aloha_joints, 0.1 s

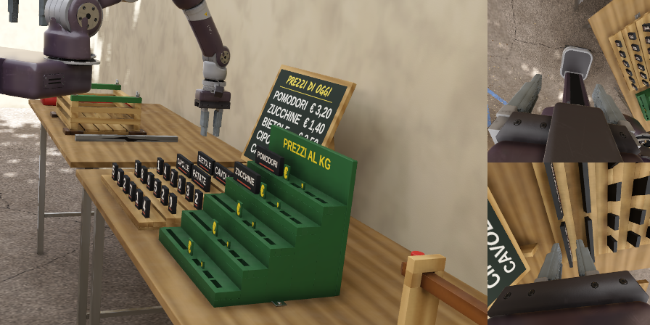R joints 20 57 14 71 0 38 -64, 521 -356 180, 0 0 -100, -70 71 0, 28. L joints -9 -2 0 129 0 53 9, 318 146 454, 0 0 -100, 0 -100 0, 94. Torso joints 871. Base. Camera -1290 -1150 545, 91 34 -22, 37 -92 9
[-0.162, -0.038, 0.001, 2.254, -0.001, 0.925, 0.163, 1.00, 0.346, 1.003, 0.245, 1.234, -0.005, 0.659, -1.117, 0.30, 0.871, 0.000, 0.000, 0.000]

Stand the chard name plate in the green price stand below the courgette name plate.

[-0.162, -0.038, 0.001, 2.254, 0.000, 0.926, 0.162, 1.00, 0.289, 1.188, 0.186, 1.044, 0.004, 0.715, -1.067, 0.30, 0.871, 0.000, 0.000, 0.000]
